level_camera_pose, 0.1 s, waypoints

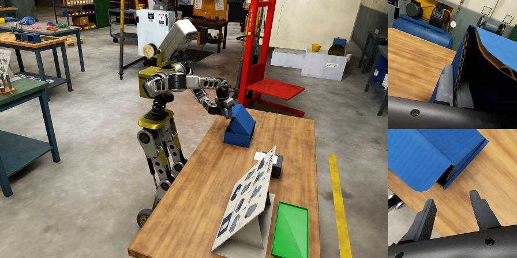R 223 686 1479, 27 95 15, 59 -4 -81, 50. L 364 770 1688, 97 2 -22, -22 -11 -97, 2. Base. Camera 887, 2 47 88, 100 -4 0
R556671620527595515559496419050 L591693672597502478478489403002 B500500500

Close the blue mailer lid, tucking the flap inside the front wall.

R558669622518597518568501426064 L591693672597502478478489403000
